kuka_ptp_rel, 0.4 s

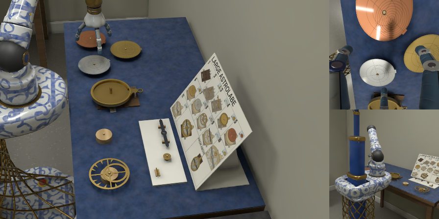R joints -67 41 -20 96 18 46 60, 364 388 88, 0 -1 -100, 93 -38 0, 142, tips 0 -84 145, 72 42 145, -72 42 145. Torso joints 531. Base. Camera 265 -1357 1266, 18 72 -67, 98 -19 6

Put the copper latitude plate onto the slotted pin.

PTP_REL {A1 -4.39, A2 9.97, A3 -1.01, A4 -18.46, A5 1.05, A6 8.83, A7 14.40}
